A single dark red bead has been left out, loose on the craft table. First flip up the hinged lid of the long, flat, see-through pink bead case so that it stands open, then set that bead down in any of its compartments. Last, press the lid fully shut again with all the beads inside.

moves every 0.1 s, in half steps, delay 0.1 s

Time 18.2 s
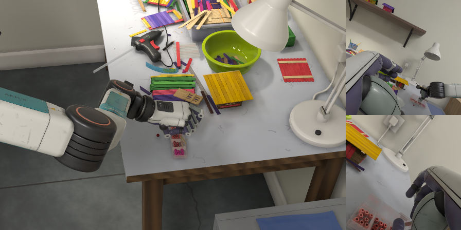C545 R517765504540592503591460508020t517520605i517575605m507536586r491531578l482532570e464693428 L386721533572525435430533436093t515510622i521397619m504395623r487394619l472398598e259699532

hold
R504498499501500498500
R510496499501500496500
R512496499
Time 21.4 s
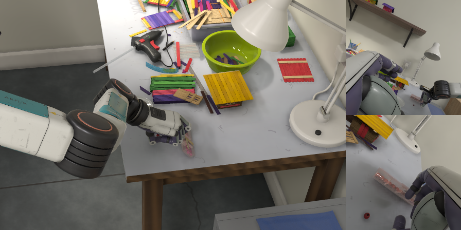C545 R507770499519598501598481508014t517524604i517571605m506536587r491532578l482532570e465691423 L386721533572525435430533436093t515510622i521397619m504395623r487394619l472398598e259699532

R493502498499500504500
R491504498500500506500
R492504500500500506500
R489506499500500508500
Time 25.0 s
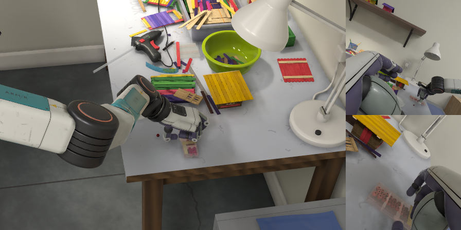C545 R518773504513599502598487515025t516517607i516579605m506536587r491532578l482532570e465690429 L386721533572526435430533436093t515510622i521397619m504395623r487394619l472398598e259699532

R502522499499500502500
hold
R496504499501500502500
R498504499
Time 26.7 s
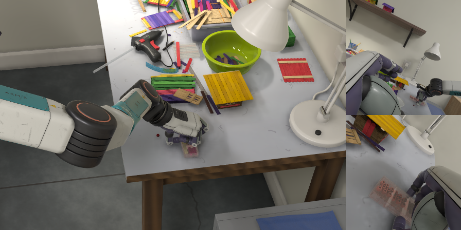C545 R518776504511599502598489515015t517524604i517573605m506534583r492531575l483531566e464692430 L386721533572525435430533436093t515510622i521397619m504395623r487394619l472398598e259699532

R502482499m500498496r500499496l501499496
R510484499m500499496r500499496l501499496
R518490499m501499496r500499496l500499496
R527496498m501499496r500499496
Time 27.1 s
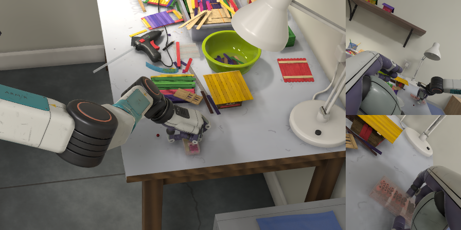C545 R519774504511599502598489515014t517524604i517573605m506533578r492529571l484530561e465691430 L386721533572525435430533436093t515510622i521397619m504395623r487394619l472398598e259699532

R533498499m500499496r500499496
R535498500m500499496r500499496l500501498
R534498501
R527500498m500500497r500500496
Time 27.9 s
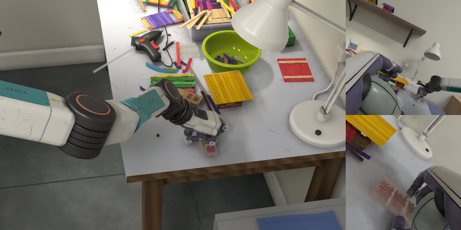C545 R530775504511599502598489515013t517524604i517573605m507532571r492528565l483531557e464692435 L386721533572526435430533436093t515510622i521397619m504395623r487394619l472398598e259699532

hold
hold
hold
R495500497
R489502497
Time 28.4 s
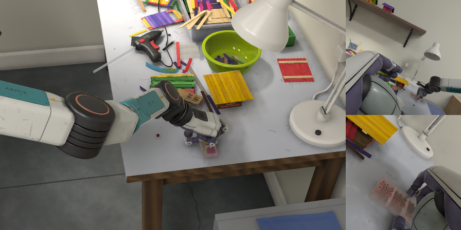C545 R530776504511599502598489515013t517524604i517573605m507532570r492529564l483531557e463693436 L386721533572525435430533436093t515510622i521397619m504395623r487394619l472398598e259699532

R482500497
R476498497
R472498496e508492483
R471500494
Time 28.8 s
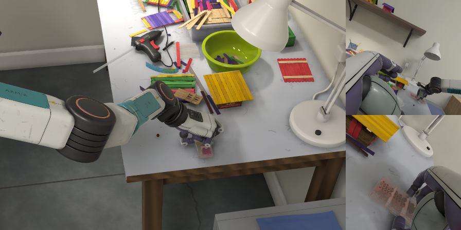C545 R526776504511599502598489515013t517524604i517573605m507532570r492529564l483531557e464693433 L386721533572525435430533436093t515510622i521397619m504395623r487394619l472398598e259699532

R474498495
R472498496
R472500496
R474500495
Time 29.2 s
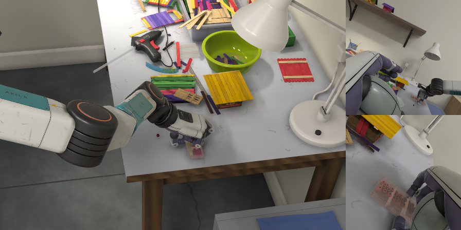C545 R520776503511599502598489515013t517524604i517573605m507532570r492529564l483531557e465692430 L386721533572525435430533436093t515510622i521397619m504395623r487394619l472398598e259699532

R474500495
R476500497
R482498497
R487498498
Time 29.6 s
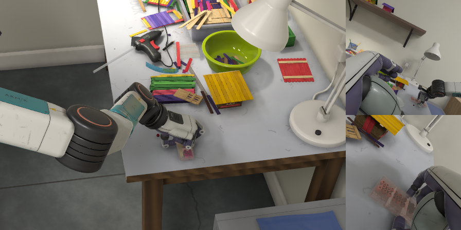C545 R514776502511599502598489515013t517524604i517573605m507532570r492529564l483531557e465692427 L386721533572525435430533436093t515510622i521397619m504395623r487394619l472398598e259699532

hold
hold
hold
R502492499
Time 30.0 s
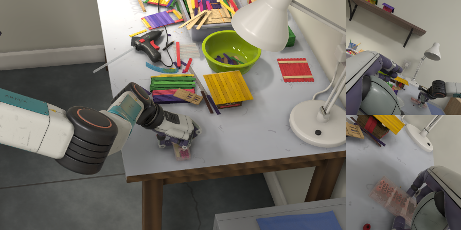C545 R513776502511599502598489515013t517524604i517573605m507532570r492529564l483531557e465692426 L386721533572525435430533436093t515510622i521397619m504395623r487394619l472398598e259699532

R506486500
R515488502
R526494505
R537498506
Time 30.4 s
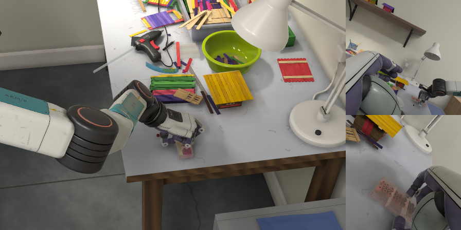C545 R515774502511599501598489515013t517524604i517573605m507532570r492529564l483531557e465691426 L386721533572525435430533436093t515510622i521397619m504395623r487394619l472398598e259699532

R542498506
R543498506
R542498506t500506497i501495499l501500500
R533500505
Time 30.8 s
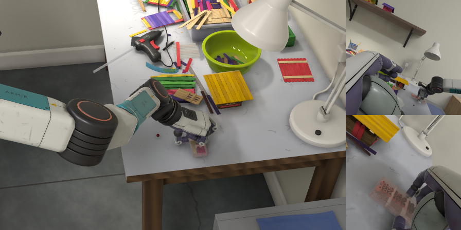C545 R525774503511599501598489515013t517524604i517573605m507532570r492529564l483531557e465691431 L386721533572526435430533436093t515510622i521397619m504395623r487394619l472398598e259699532

R522502504
R513506500
R504510499t500504499i500495499r500500499
Rt500501500i500498500
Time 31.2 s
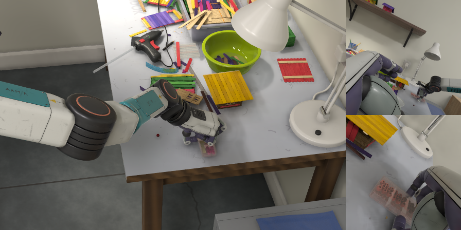C545 R529775504511599502598489515013t517524604i517573605m507532570r492529564l483531556e464692435 L386721533572526435430533436093t515510622i521397619m504395623r487394619l472398598e259699532

Rt500499500i500501500r499500500l500500501
R500498500r499500500l499500500
Rt500499500r499500500l501500500
Rt500499500i500501499r500500499l501500500
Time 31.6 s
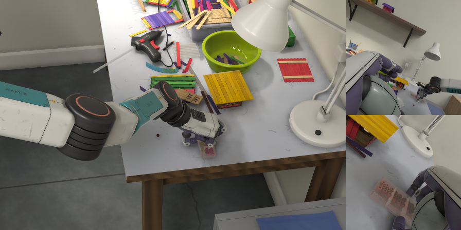C545 R529776504511599502598489515015t517523604i517575606m507532570r492529564l482531556e463693435 L386721533572525435430533436093t515510622i521397619m504395623r487394619l472398598e259699532

Rt500497501i500503499r501500500l501500500
Rt499494502i499505500m500501505r500500503l500500502
Rt499495502m500502509l500500508
Ri499501500m500502509r499501509l500500506
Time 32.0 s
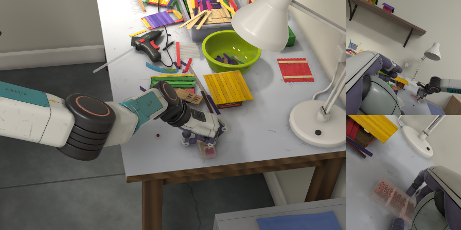C545 R529776504511599502598489515021t516520605i517578605m507533572r492529566l483531557e463693435 L386721533572525435430533436093t515510622i521397619m504395623r487394619l472398598e259699532

R498502499t500498501m500503509l500501509
R491502498m499502508l500501505
R484502496t500498501m499502507r500501503
R480502496r500501503l500501502
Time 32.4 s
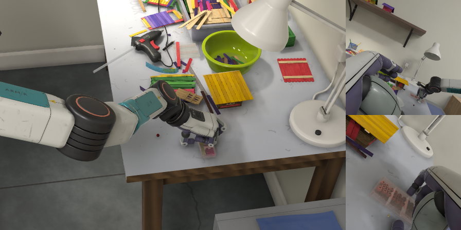C545 R528776504511599502598489515024t516518606i516579605m506536583r492530574l482531565e463693435 L386721533572525435430533436093t515510622i521397619m504395623r487394619l472398598e259699532

R476502497t500498500r500501503l500501502e505494488
R472502496t500498500r500501503l500501505
R469502495
R469502495t501498500
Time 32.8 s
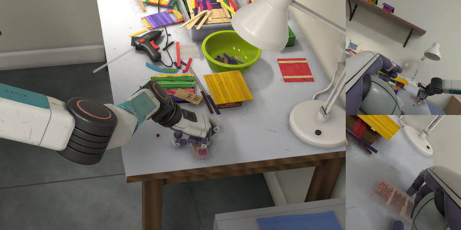C545 R523776503511599502598489515025t516518606i516579605m506536586r492531577l482532569e464692431 L386721533572525435430533436093t515510622i521397619m504395623r487394619l472398598e259699532

R469502495
R469502495
R469502495
R474504497
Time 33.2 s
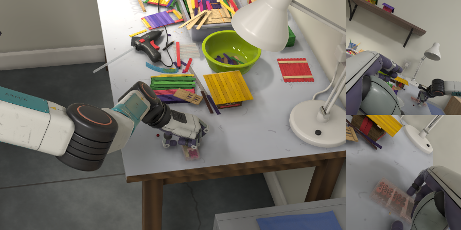C545 R516776502511599502598489515025t516517607i516579605m506536586r492531578l482532570e465692428 L386721533572525435430533436093t515510622i521397619m504395623r487394619l472398598e259699532

R480504497
R485502498
R487502498t500498500
hold
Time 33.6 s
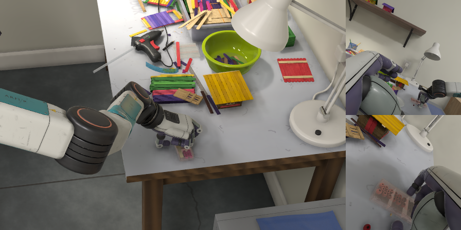C545 R512776502511599502598489515025t517517607i516579605m506536586r492531578l482532570e465692426 L386721533572525435430533436093t515510622i521397619m504395623r487394619l472398598e259699532

hold
hold
R499504498499496498500t499499500
R503502497499492498500
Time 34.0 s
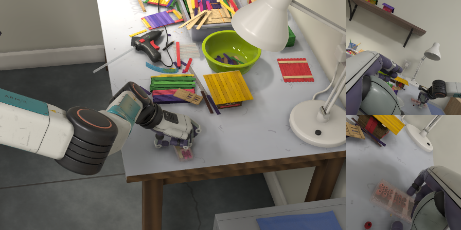C545 R512776502511599502598489515026t516517607i516579605m506536586r492531578l482532570e465692426 L386721533572525435430533436093t515510622i521397619m504395623r487394619l472398598e259699532

R505504496500488500500
R508504498502486499500
R508504498499488498500t500500499
R505504496499492498500t500501499
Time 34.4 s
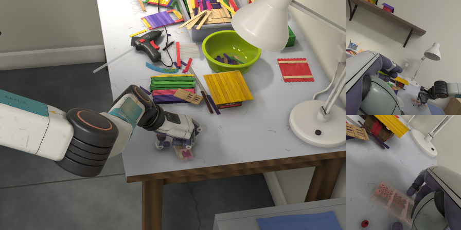C545 R513776502511599503596488524026t516516607i516579605m506536586r492531578l482532570e465691424 L386721533572525435430533436093t515510622i521397619m504395623r487394619l472398598e259699532

hold
R501502498500498500500
R501502498
Rt500503499i500497500
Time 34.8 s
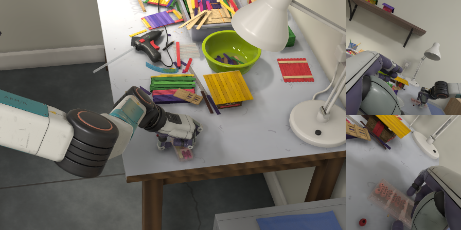C545 R513776501511599503596488527025t516518606i516579605m506536586r492531578l482532570e465691423 L386721533572525435430533436093t515510622i521397619m504395623r487394619l472398598e259699532

Rt501504498i501495500
Rt501504498
Rt501504498i501495500
Rt500505499i500495500
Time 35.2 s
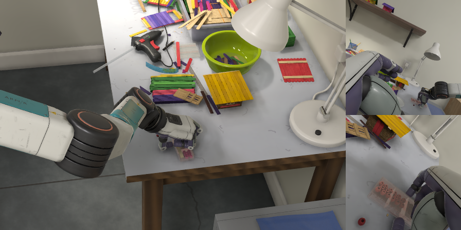C545 R514776501511599503596488527019t517522605i517574605m506536586r492531578l482532570e465691423 L386721533572525435430533436093t515510622i521397619m504395623r487394619l472398598e259699532

Rt500501500i499500500
Rt500510498i501490496m500499499r500499497l500500499
Rt502519493i504480490m501498496r500499496l501499496
Rt503526488i506474484
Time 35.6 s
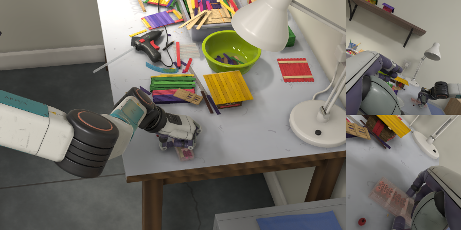C545 R514776501511599503596488527015t517524604i517572605m506536586r492531578l482532570e465691423 L386721533572525435430533436093t515510622i521397619m504395623r487394619l472398598e259699532

Rt503526488i505476486m500498496r500499496l502499496
R500500500499500502500t503528486i505476486m500498496r500499496l501499496
R500502500497500509500t503528484i504478488m500499496r500499496
R502504499496500516500i504478489m500499496r500499496l501499496
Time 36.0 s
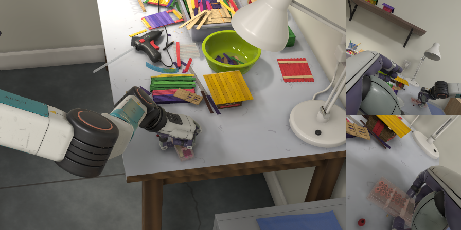C545 R514776501510600502596490527012t517524606i518569603m506533580r492530573l483531564e465691423 L386721533572525435430533436093t515510622i521397619m504395623r487394619l472398598e259699532

R502506499496500520500m500499496r500499496l501500496
R502506499495500518500m500499496r500499496
R502506501494500516500m500499496r500499496l500500497
R502504499m500499496r500499496l500500498
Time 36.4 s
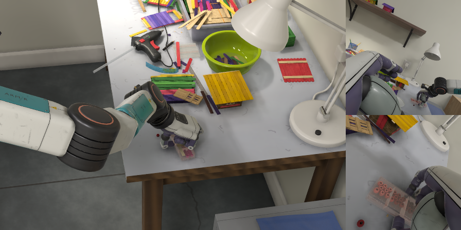C545 R514777501496600499596504527012t517524606i520570603m507532576r492529569l484530560e466689426 L386721533572525435430533436093t515510622i521397619m504395623r487394619l472398598e259699532

R500500500500498500500
R499498498501498496500t501516493i500488495m500500499r500500499
R500500500t499500500i500499500m500501502r500501502l500500501
R501500502t500499500i500501500
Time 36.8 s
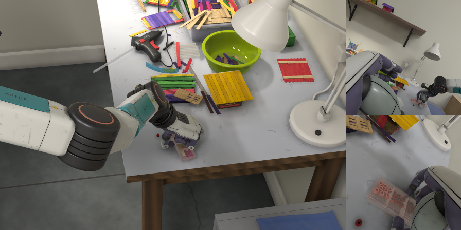C545 R514776501496600498596505527012t517524606i520570603m507531573r492528567l483530558e466689426 L386721533572525435430533436093t515510622i521397619m504395623r487394619l472398598e259699532

hold
Rt500499499m500500501
Ri500501500
Rt499497500i500502500
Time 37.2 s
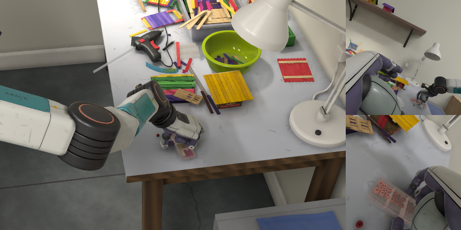C545 R514777501496600498596505527015t517522606i520571603m507532575r492529569l483530559e466689426 L386721533572525435430533436093t515510622i521397619m504395623r487394619l472398598e259699532

Rt499497500i500503499
hold
Ri499501501m500501504r500500503l500500504
Rt500501500i498500502m500502508r500500504l499501508
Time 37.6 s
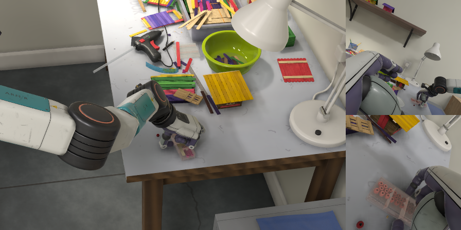C545 R514777502496600498596505527019t516519606i520574603m507532575r492529569l483530559e466689426 L386721533572525435430533436093t515510622i521397619m504395623r487394619l472398598e259699532

Rt500501499i497500502m500503509r499500505
Rm500503507r499501503l500501504
Rt500501499m500502504r499501503l500501502
Ri499501501m500501503r500501502l500501502
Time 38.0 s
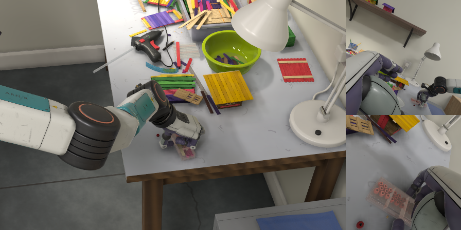C545 R514776502496600498596505527020t516520605i517574605m507536585r491530575l482531566e466689426 L386721533572525435430533436093t515510622i521397619m504395623r487394619l472398598e259699532

Rr500501502l500501502
Ri500501500r500501502l500501502
R500500494l500501502
R500500492
hold
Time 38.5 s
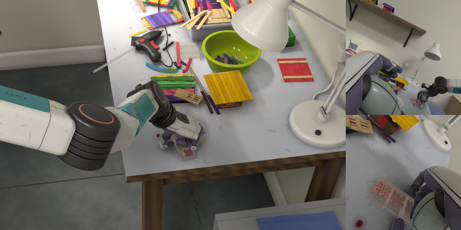C545 R514776501496600498596505527020t516521605i517575605m507536587r491531577l482532568e466689426 L386721533572525435430533436093t515510622i521397619m504395623r487394619l472398598e259699532

Rl500500501
hold
R500498500
R499492502501494498500l500500501e503490497
R499486504501488498500t500501499i500499500l500500502
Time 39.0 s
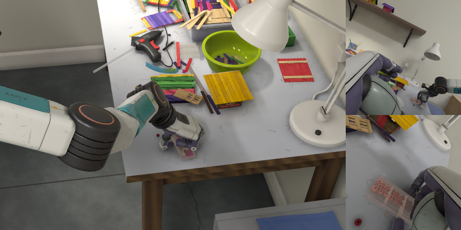C545 R514776501496600499596504528020t516521605i517575605m507536587r491531578l482532569e466689425 L386721533572525435430533436093t515510622i521397619m504395623r487394619l472398598e259699532

R501486502498490507500t500502500i500498500l500500501
R501490502494496516500t501507498i501493498m500499497r500500497l501500499
R502492501492498523500t501513496i502487495m500498496r500499496l502499496
R501490502493500525500t501513496i502487495m500498496r500499496
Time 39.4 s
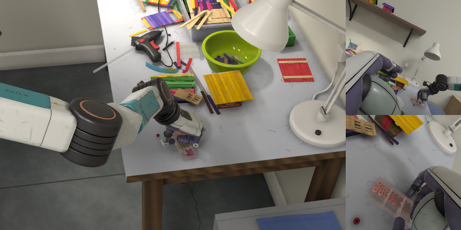C545 R514774501489599496594512533016t517523604i517573605m507535585r491531577l482532569e467686426 L387721533572525435430533436093t515510622i521397619m504395623r487394619l472398598e259699532

R500492500494500516500t501510497i502490497m500498496r500499496l502499496
Rt501507497i501494499m500498496r500499496l502499496
R500500500t500505498i500497500m500499496r500499496 L500500500
Rt500503498i499498500m500499496r500499496l501499496 L500498500
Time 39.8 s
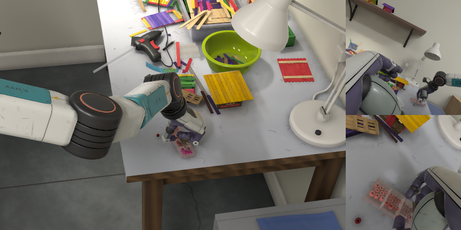C545 R513773502479598492592522533010t517526604i518570604m507533580r492530573l484531564e467686429 L386721533572525435430533436093t515510622i521397619m504395623r487394619l472398598e259699532

R501498496t500497501i499502501m500499496r500499496 L500498500
R501500498t500494502i499505502m500502504r500501504l499501505
Rt500494501i499505501
R498500501m500503509
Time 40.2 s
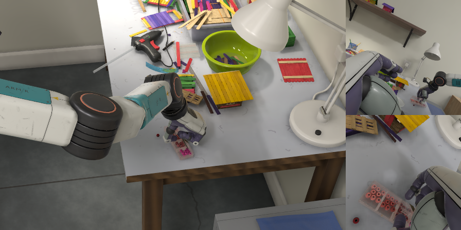C545 R514773501479598492592522533012t517525604i517571605m507533579r492529572l483530563e467685429 L386721533572526435430533436093t515510622i521397619m504395623r487394619l472398598e259699532

Rm499503506r500501503
Rm500501503r500501502l500501502
Rm500501502l500501502
Rl500501504
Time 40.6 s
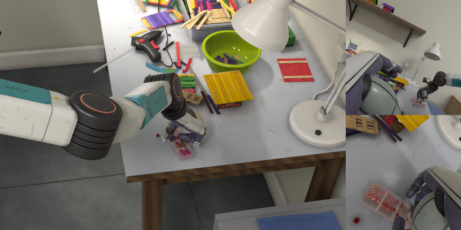C545 R513773501479598492592522533017t517522604i517574605m506536586r492531577l482531568e467685429 L386721533572525435430533436093t515510622i521397619m504395623r487394619l472398598e259699532

hold
hold
R501498504504498493500t500499500
R504496507506494486500t499498501i500502500
